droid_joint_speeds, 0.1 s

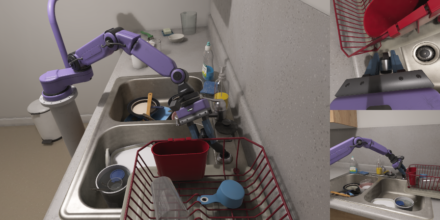R joints -19 53 59 55 -35 32 -85, 629 -369 236, 33 -58 -75, -88 10 -46, 33. Camera 572 -930 756, -8 81 -57, 100 4 -9

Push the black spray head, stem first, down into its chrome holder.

[0.25, -0.33, 0.08, -0.27, 0.10, 0.39, -0.13, 1.00]
